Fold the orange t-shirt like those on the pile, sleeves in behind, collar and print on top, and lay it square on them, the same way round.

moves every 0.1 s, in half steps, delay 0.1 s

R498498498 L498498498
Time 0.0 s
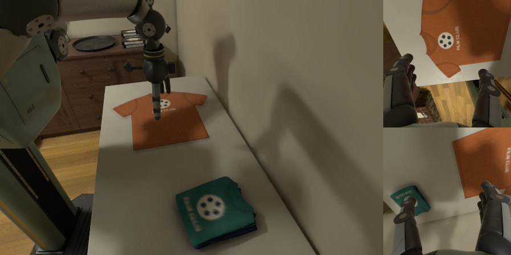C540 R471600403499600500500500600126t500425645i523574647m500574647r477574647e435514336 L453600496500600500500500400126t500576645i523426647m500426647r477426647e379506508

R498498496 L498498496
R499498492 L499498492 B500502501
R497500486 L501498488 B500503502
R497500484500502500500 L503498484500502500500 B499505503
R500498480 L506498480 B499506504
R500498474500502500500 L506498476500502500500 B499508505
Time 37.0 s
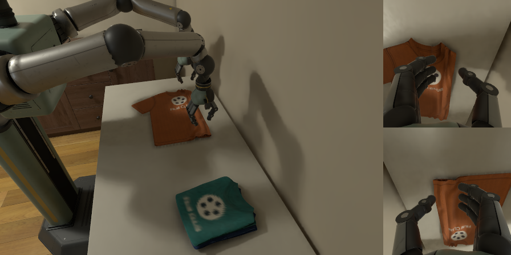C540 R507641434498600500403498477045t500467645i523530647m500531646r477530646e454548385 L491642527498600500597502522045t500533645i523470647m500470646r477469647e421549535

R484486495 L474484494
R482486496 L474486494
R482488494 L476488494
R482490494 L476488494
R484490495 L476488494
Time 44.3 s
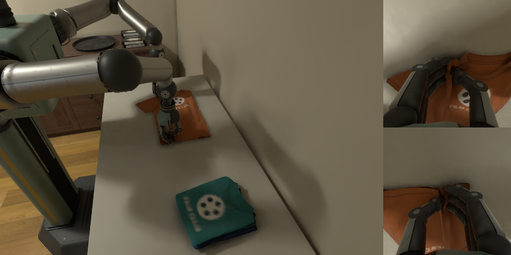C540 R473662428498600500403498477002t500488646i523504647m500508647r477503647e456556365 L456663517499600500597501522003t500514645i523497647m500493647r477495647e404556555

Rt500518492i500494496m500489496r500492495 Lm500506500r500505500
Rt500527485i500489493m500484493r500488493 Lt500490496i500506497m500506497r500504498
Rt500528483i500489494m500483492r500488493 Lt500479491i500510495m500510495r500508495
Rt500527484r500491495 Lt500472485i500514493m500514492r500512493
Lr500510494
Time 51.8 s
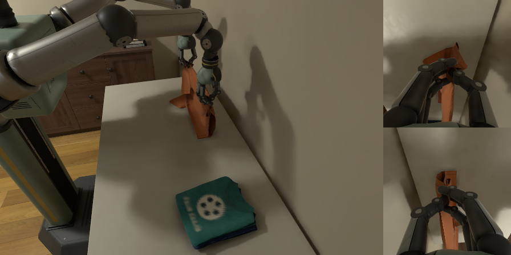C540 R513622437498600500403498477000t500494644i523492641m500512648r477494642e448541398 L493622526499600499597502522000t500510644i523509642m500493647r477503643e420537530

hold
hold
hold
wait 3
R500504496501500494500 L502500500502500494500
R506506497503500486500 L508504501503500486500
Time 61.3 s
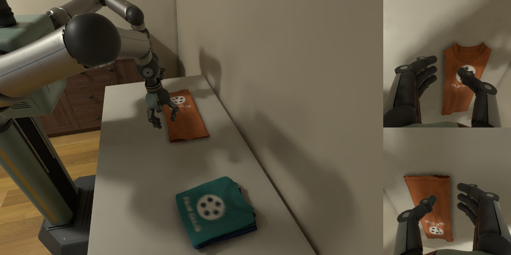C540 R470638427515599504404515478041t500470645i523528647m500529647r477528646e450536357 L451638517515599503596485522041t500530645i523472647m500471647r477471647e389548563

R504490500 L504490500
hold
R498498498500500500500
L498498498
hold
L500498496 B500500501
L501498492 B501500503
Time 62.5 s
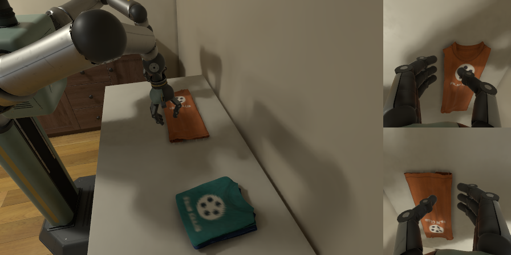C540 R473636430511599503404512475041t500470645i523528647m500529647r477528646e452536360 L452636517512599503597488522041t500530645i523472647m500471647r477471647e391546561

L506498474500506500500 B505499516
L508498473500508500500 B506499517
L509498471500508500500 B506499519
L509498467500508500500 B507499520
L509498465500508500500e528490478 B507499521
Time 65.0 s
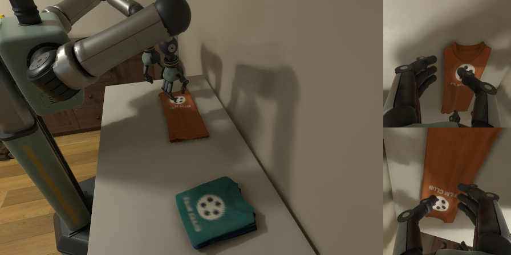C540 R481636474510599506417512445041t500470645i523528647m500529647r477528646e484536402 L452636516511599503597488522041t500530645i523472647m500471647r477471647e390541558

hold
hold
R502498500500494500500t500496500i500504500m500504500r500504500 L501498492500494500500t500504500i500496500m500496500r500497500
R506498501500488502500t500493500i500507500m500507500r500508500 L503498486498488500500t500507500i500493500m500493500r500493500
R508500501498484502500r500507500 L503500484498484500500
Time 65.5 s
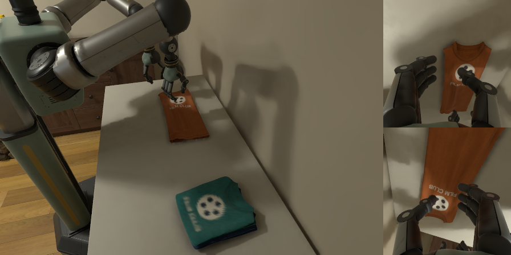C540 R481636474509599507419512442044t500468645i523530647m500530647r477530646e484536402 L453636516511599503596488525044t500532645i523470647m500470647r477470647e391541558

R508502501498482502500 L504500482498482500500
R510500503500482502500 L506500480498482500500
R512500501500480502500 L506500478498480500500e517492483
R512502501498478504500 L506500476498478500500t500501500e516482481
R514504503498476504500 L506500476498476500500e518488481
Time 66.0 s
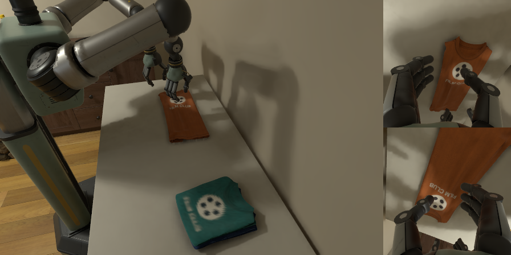C540 R484637475506600507430509429054t500463645i523535647m500535647r477535646e484536401 L455637511511599503590489542054t500537645i523465647m500465647r477465647e395541555

R514506503498476502500 L506502476496476500500e519500484
R514506503498474502500 L506504474496474500500
R514508505498474504500 L506504474496474500500
R514510505498474504500 L508506473496474500500
R516512505498472502500 L509506471496472500500
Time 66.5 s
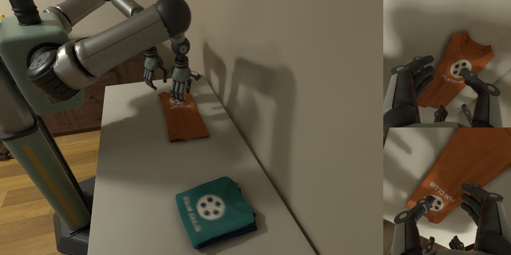C540 R488639477501600505449505414054t500463645i523535647m500535647r477536646e484537404 L457638504510599502577491563055t500537645i523465647m500465647r477465647e400540551

R516512503498472502500 L509506471498472500500
R516514503498472504500 L508508473498470498500
R514514503500472504500 L509508471496470498500
R514516503500472504500 L507510470496470500500
R516516505498474504500 L509510471496472500500
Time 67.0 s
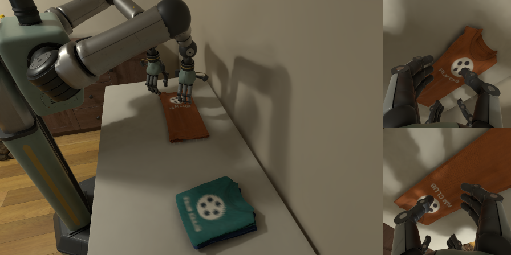C540 R493643478496600503474502403054t500463645i523535647m500535647r477536646e484539407 L460641496510599502557493582055t500537645i523465647m500465647r477465647e406544546

R516518505498474502500 L509512471496472500500
R514520505498474502500 L509512471496470500500
R512520503498476504500 L508512473496470498500e520512480
R512518503498476502500e500524522 L507514470496472500500e520500476
R512518503498478502500e502526520 L506516472496472500500e518494473
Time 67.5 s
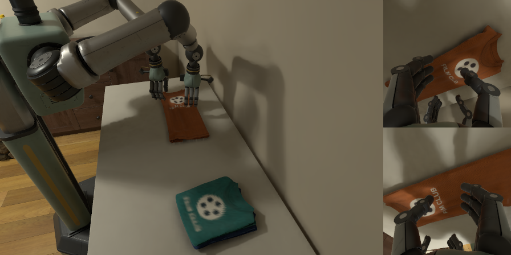C540 R497648479493600499499499400054t500463645i523535647m500535647r477536646e483541414 L463644488510599501532495595055t500537645i523465647m500465647r477465647e412547541

R512520503498480502500e502528522 L508514473496472500500e518504475
R510518503500480502500e500526520 L506516474496474500500e518516481
R508516503500482502500e500526518 L506516474496474500500
R508514503498484502500e496518520 L506514474498476498500
R506512502498486502500 L506514474498476498500
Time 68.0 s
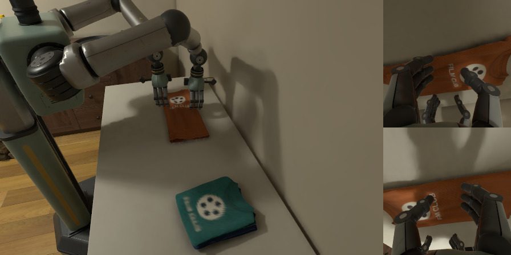C540 R500654480491599497518498402054t500463645i523535647m500535647r477536646e484548418 L466649481510600501506499600055t500537645i523465647m500465647r477465647e417549535

R502506500500492500500 L506514478496478500500
L506514480496480500500
L504514480498482500500
L504512482498482500500
L503510484498484498500
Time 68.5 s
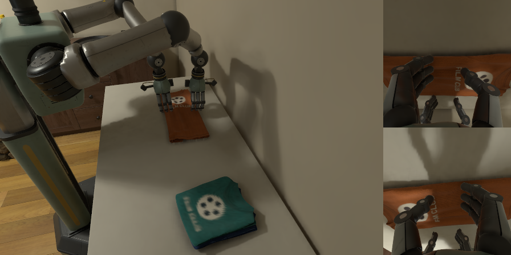C540 R501655481490599496523498403054t500463645i523535647m500535647r477536646e483549420 L468653475510599500486501599055t500537645i523465647m500465647r477465647e421554531

L501510486498486498500
L501506492498492500500
R498498500
L498498500500500500500
hold
hold
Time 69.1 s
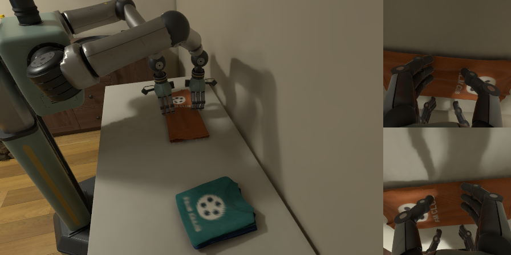C540 R501655481490599496522498403054t500463645i523535647m500535647r477536646e483549420 L468655473510599500478502598055t500537645i523465647m500465647r477465647e422557529

hold
L498498502
R496500502
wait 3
R498500500 L498502500
R498504500500500498500 L498504500500500502500
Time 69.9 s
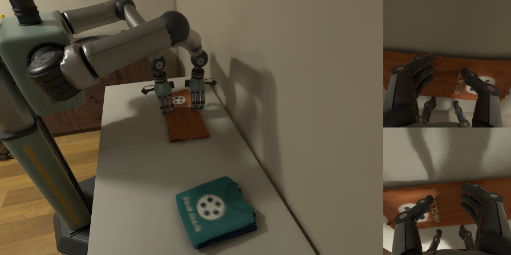C540 R501655481490599496522498403054t500463645i523535647m500535647r477536646e483549420 L468655473510599500478502598055t500537645i523465647m500465647r477465647e422557529

R498508500500500496500 L500508500
R498510498500500496500 L500510500500500504500
R498510498500500496500 L500512500
R498512500500500496500 L500512500500500504500
R496512500500500496500 L500512502
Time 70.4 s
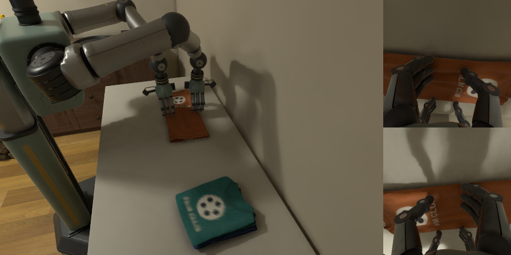C540 R501658481493600496522498403054t500463645i523535647m500535647r477536646e483550420 L469658473508600500478502598055t500537645i523465647m500465647r477465647e423558528

R496510500502500496500e504514498 L500510502498500502500
R498506500e506520495 L500508500498500504500
R500506498500500498500e504518500 L500508500
R498508498e502516504 L498508500
R498506500500500498500 L498506500
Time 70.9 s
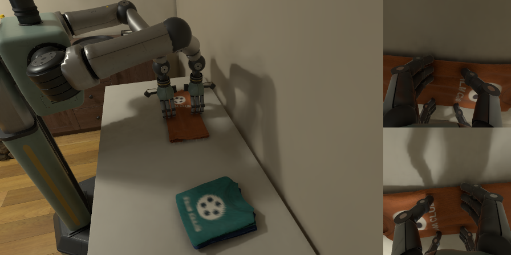C540 R501661481496600497522498403054t500463645i523535647m500535647r477536646e485553419 L469661474505600499478502598055t500537645i523465647m500465647r477465647e424561527

R498506500 L496506500
R498506500 L498506500
Rt500499500 L498504500
Lt500501500
Lm500499500
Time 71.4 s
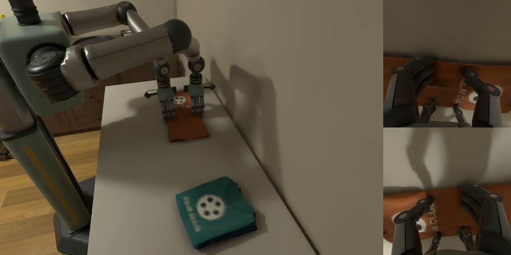C540 R501662481496600498522499403054t500463645i523535647m500536647r477536646e485554419 L469662474505600499478502598055t500537645i523465647m500465647r477465647e424561527

hold
Rt500501500i500498500m500498500r500498500 Lt500499500i500502500m500502500r500502500
Rt500505500i500495500m500495500r500495500 Lt500495500i500505500m500505500r500505500
hold
Ri500495500m500495500r500495500 Li500505500m500505500r500505500
Rt500504500i500495500m500495500r500495500 Lt500495500i500505500m500505500r500505500
Rt500505500i500495500m500495500r500495500 Li500505500m500505500r500505500
Ri500495500m500495500r500495500 Lt500495500i500505500m500505500r500505500
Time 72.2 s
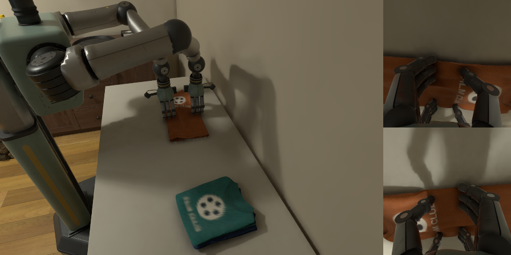C540 R501662481496600498522499403047t500466645i523529647m500531647r477531646e485554419 L469662474505600499478502598047t500534645i523471647m500470647r477470647e424561527

Ri500495500m500495500r500495500 Li500505500m500505500r500505500
Rt500505500i500495500m500495500r500495500 Lt500495500i500505500m500505500r500505500
Ri500495500m500495500r500495500 Li500505500m500505500r500505500
Ri500495500m500495500r500495500 Lt500495500i500505500m500505500r500505500
Rt500504500i500495500m500495500r500495500 Lt500495500i500505500m500505500r500505500
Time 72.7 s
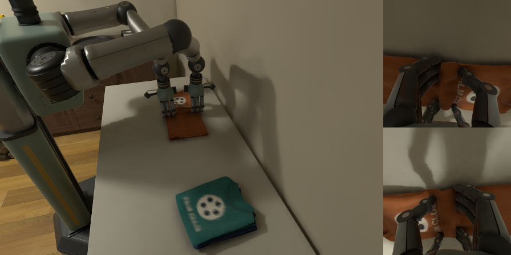C540 R501662481496600498522499403037t500470645i523522647m500525646r477524647e485554419 L469662474505600499478502598036t500530645i523478647m500476647r477477647e424561527

Rt500505500i500495500m500495500r500495500 Li500505500m500505500r500505500
Ri500495500m500495500r500495500 Lt500495500i500505500m500505500r500505500
Rt500504500i500495500m500495500r500495500 Li500505500m500505500r500505500
Rt500504500i500494500m500495500r500495500 Lt500496500i500505500m500505500r500505500
Rt500504500i500494500m500495500r500495500 Lt500496500i500505500m500505500r500506500
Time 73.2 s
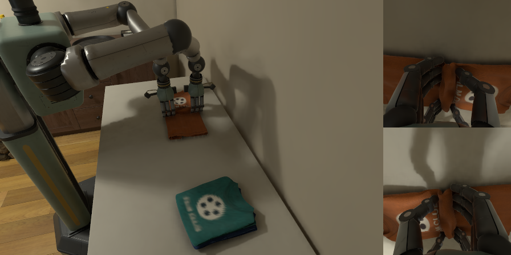C540 R501662481496600498522499403026t500474645i523515647m500518646r477517647e485554419 L469662474505600499478502598025t500525645i523485647m500483647r477483647e424561527

Rt500504500i500494500m500495500r500495500 Lt500496500i500505500m500505500r500506500
Rt500504500i500494500m500495500r500495500 Lt500496500i500505500m500505500r500506500
Rt500504500i500494500m500495500r500495500 Lt500496500i500505500m500505500r500506500
Rt500504500i500494499m500495500r500494499 Lt500496500i500505500m500505500r500506499
Rt500504500i500494499m500495500r500494499 Lt500496500i500506500m500505500r500506499
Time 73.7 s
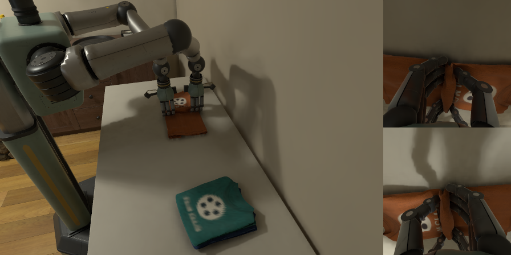C540 R501662481496600498522499403016t500478645i523506647m500512647r477511647e485554419 L469662474505600499478502598014t500521645i523492647m500489647r477490647e424561527

Rt500504500m500495500r500495500 Lt500495500i500506500m500505500r500506500
Rt500504500m500495500r500496500 L498504500m500505500r500505500
Rt500504500m500495500r500495500 Lt500495500m500506500r500505500
Rt500499500m500494499r500494499 Lt500500499m500506499
Rm500493500r500495500 Lt500493498i500504498m500504498r500505498
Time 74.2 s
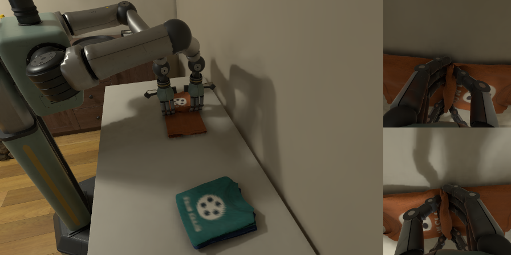C540 R501662481496600498522498403009t500481645i523500646m500507647r477505647e485554419 L469662473505600499478502598007t500519645i523499647m500494647r477496648e424561527

Rt500506498i500498499m500496498r500497498 Lt500482493i500509495m500509495r500510495
R496506500t500517494i500493497m500492496r500493496 Lt500473487i500513493m500514493r500514492
Rt500526488i500489494m500488493r500489493 Lt500472485i500512493m500516492r500514492
Rt500527487i500489494m500486493r500488494 Lt500474486
Rr500489494 Li500504498
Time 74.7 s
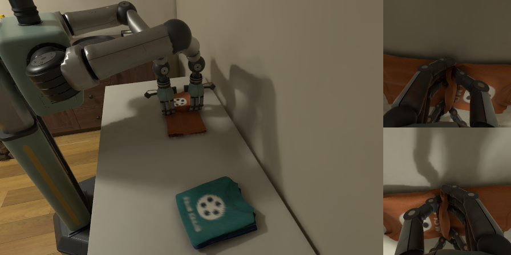C540 R501662481496600497522498403004t500483644i523496644m500506647r477501645e485554419 L469662474505600499478502598003t500515644i523510641m500494647r477501645e424561527

Lt500476487i500501500
Rm500483493
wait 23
R498498500 L496496502
R498488502 L496488502
R496482504 L496482504r500511494
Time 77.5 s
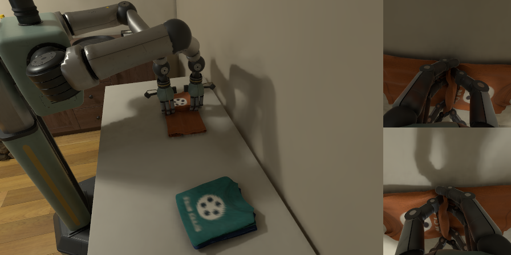C540 R501661481496600497522498403004t500486643i523488640m500507647r477499645e485554419 L469662474505600499478502598003t500514644i523513640m500493647r477501645e423561527

R496478506m500482492r500490495 L496478506
R495476508 L495476508
R497476510r500490495 L495476510
R497476512 L495476512
R495476512 L495476512e494478505
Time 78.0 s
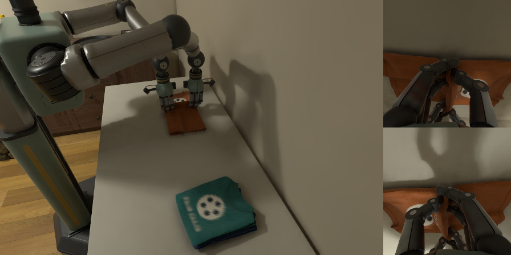C540 R501656483496600497522498403004t500486643i523488640m500508648r477499644e484551420 L469657475505600499478502598003t500514644i523513640m500493647r477502645e422558529

R495474512 L495476514e494480505
R495474514 L495474514e491482509
R495474514 L495474514e492476505
R495472514 L495472514e490464501
R497472512 L495474514e492470499
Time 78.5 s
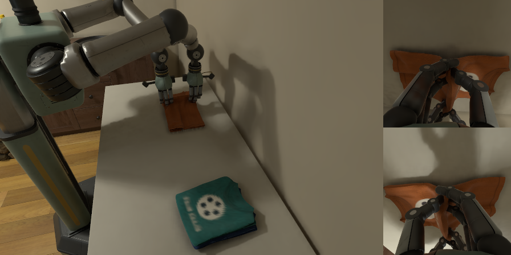C540 R500650487496600497522498403004t500486643i523488640m500508648r477498644e482548422 L468650479505600499478502598003t500514644i523513640m500493647r477502645e419552532

R495474512 L495474512
R495474512 L495474512
R495474512 L495474512
R495474512 L495476512
R495476510 L495478510502500500500
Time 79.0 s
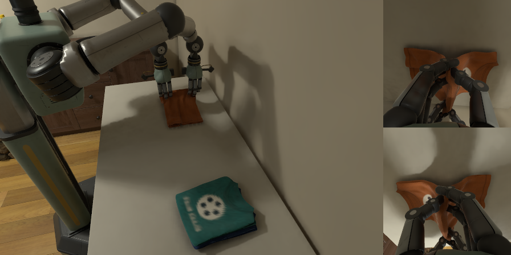C540 R499643490496600497522498403004t500486643i523488640m500508648r477498644e480544425 L467643483505600498478503598003t500513644i523513640m500493647r477502645e416545534

R497480508 L495478510
R497480508 L495480508
R497482508 L497482508
R496484506 L498484506
hold
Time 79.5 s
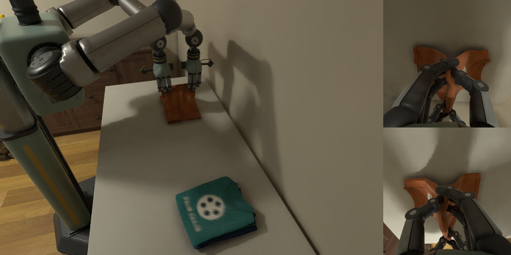C540 R499637493496600497522498403004t500486643i523488640m500508648r477498644e478542427 L466638485505600499478502598003t500513644i523513640m500493647r477502645e414542536

R498496500
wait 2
L498498500
R498498498
hold
R498496498 L498496500
R498492500 L498492500
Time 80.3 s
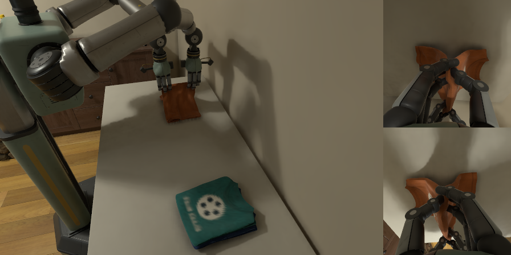C540 R499636493496600497522498403004t500486643i523488640m500508648r477498644e477541427 L466636486505600499478502598003t500513644i523513640m500493647r477502645e413541536

R498488502 L496488502
R498486502 L496486502e494482496
R496484502 L498486502e495476494
R496482504 L498484504e495478494
R498482504 L496482504e492482497
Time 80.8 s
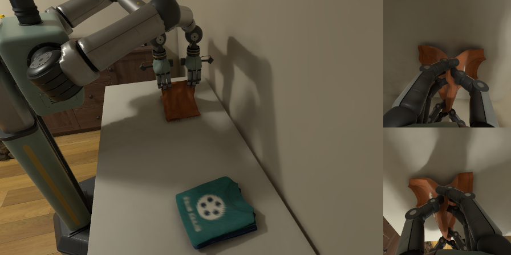C540 R498633494496600497522498403004t500486643i523488640m500508648r477498644e476540427 L466634486505600499478502598003t500513644i523513640m500493647r477502645e412538536

R498480504 L496480506e492488501
R498476506 L498478506e494490501
R496476506 L498476506
R496476506 L496474506
R498474506 L496474506
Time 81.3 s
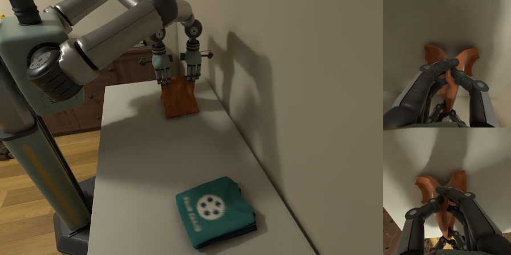C540 R498628495496600497522498403004t500486643i523488640m500508648r477498644e475537429 L466628488505600499478502598003t500513644i523513640m500493647r477502645e410533536

R498472506 L496474506
R496472506 L498472506
R496470504 L498470506e490482497
R498470504 L496470506e489476493
R498472504e481482514 L496472506e489474493
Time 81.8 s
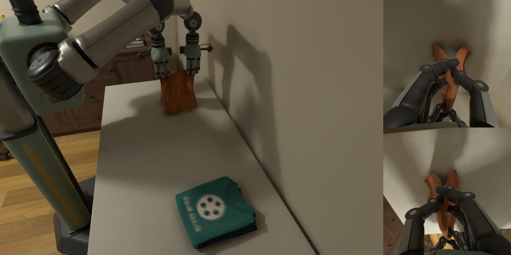C540 R498621497496600497522498403004t500486643i523488640m500508648r477498644e472534431 L465621490505600499478502598003t500513644i523513640m500493647r477502645e407529536

R496472504e479480514 L498472506e489474491
R496470504e483486513 L498472504e491478491
R498472504e487492511 L498472502
R498474502 L498474502
R498476500 L498476502
